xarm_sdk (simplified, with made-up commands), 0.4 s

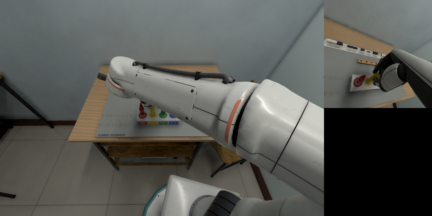R 402 328 964, 4 2 -100, 98 -22 3, 11, tips 22 50 176, 34 83 178, 9 83 177, -14 61 80, -31 59 73. Camera 13 177 1435, 61 16 -77, 26 -97 0
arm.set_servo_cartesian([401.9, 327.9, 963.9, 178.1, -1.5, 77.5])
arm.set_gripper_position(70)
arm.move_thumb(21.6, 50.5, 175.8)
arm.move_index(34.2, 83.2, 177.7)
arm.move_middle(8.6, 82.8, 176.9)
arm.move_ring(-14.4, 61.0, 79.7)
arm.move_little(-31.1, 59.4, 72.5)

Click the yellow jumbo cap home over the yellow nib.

arm.set_servo_cartesian([398.5, 327.4, 945.1, 178.3, -1.2, 77.4])
arm.set_gripper_position(3)
arm.move_thumb(24.3, 77.2, 166.0)
arm.move_index(31.5, 69.3, 172.7)
arm.move_middle(8.0, 69.2, 170.4)
arm.move_ring(-14.6, 61.1, 79.0)
arm.move_little(-30.5, 58.9, 72.5)
